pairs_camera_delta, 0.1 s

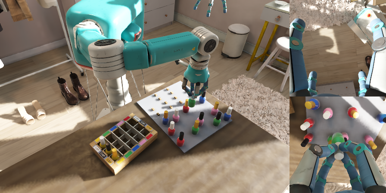R 181 -12 766, 2 73 68, 100 -2 -1, 10, tips 0 -9 123, 12 0 123, 0 14 123, -11 0 122. L 328 -439 1033, 1 73 68, -33 65 -69, 126, tips 0 73 123, 73 0 123, 0 -73 123, -73 0 123. Base. Camera 692, -1 -73 -68

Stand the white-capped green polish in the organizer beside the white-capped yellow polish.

R: position x=-62 y=+16 z=-15 rotation rx=+0.1 ry=+0.0 rz=+0.0 grip=-10 thumb thumb_x=+0 thumb_y=+16 thumb_z=-10 index index_x=-23 index_y=+0 index_z=-15 middle middle_x=+0 middle_y=-23 middle_z=-14 ring ring_x=+21 ring_y=+0 ring_z=-14 | L: position x=+0 y=+0 z=+0 rotation rx=+0.0 ry=+0.1 rz=-0.1 | base forward=+0 left=+0 turn_left=+0.0
